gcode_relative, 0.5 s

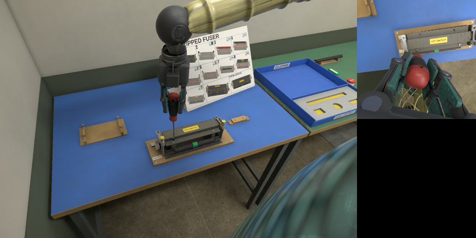R 576 -219 241, 0 0 -100, -67 -74 0, 31. Base. Camera 174 101 671, 55 -47 -69, -63 -78 3

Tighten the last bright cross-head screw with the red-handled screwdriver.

G91 G1 X-2.9 Y1.8 Z0.7 A-0.1 B0.0 C54.2 S21.7
